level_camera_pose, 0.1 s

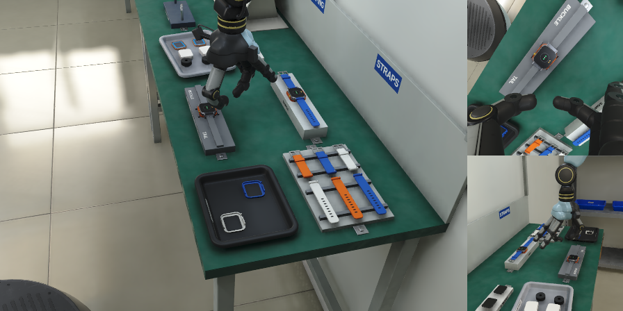R 8 630 950, 0 100 0, 62 0 78, 26, tips 0 -26 158, 30 116 165, 0 23 160, -30 125 157. Camera 712, 2 64 76, 100 -2 0
R502658488500600500562500578026t500500500i500500500m500500500r500500500

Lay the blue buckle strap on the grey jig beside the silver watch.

R508657483501600500535500594026i500505495r500500499
